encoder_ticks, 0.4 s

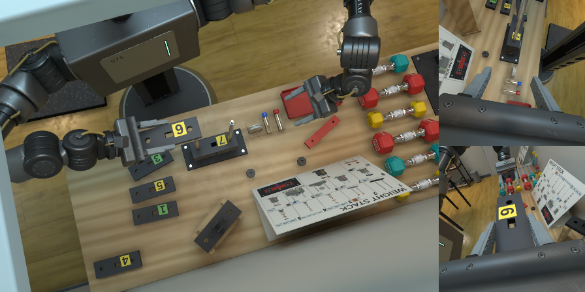R joints 116 47 -85 137 -29 5 -59, 389 -25 420, 14 90 -41, 99 -15 0, 56. L joints 133 65 -124 106 -63 52 -136, 444 342 286, -10 -64 -77, -99 15 0, 72. Torso joints 696. Base. Camera 620 11 1311, -16 8 -98, 42 91 0
3362,2580,1085,3604,1720,2101,1371,56,3564,2783,639,3251,1326,2635,498,72,696,0,0,2048

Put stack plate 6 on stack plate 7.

3332,2404,1060,3547,1731,1969,1377,46,3565,2785,640,3254,1326,2634,500,72,696,0,0,2048
